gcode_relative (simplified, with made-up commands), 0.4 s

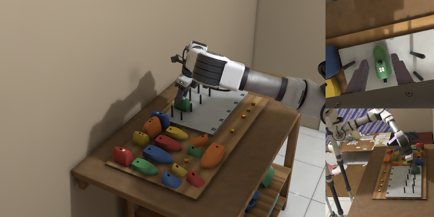R 816 -205 85, 31 -2 -95, -6 -100 1, 43. Base. Camera 199 1065 928, 41 -74 -54, -89 -46 -4

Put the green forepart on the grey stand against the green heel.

G91 G1 X-4.3 Y63.1 Z22.5 A0.3 B2.8 C0.0 S55.7
